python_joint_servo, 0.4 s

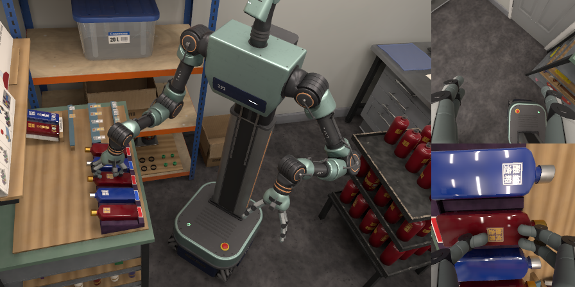R joints 8 11 99 0 -95 41, 501 -335 81, 20 -18 -96, 73 -63 27, 44, tips 0 -31 130, 12 30 131, -12 30 131. L joints -10 41 137 32 -92 119, 421 310 212, 43 0 -90, 0 -100 0, 126, tips 0 75 145, 12 -74 147, -12 -74 147. Torso joints 785. Base. Camera 1209 422 1331, -65 -29 -71, -52 85 13
right.servo_j([0.135, 0.184, 1.725, -0.002, -1.656, 0.712])
right.gripper.move(0.044)
right.move_thumb(0.000, -0.031, 0.130)
right.move_index(0.012, 0.030, 0.131)
right.move_middle(-0.012, 0.030, 0.131)
left.servo_j([-0.182, 0.713, 2.389, 0.558, -1.612, 2.072])
left.gripper.move(0.126)
left.move_thumb(0.000, 0.075, 0.145)
left.move_index(0.012, -0.074, 0.147)
left.move_middle(-0.012, -0.074, 0.147)
torso.move(0.785)
base.move(0.000, 0.000, 0.000)

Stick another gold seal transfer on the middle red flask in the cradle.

right.servo_j([0.140, 0.187, 1.719, 0.003, -1.655, 0.661])
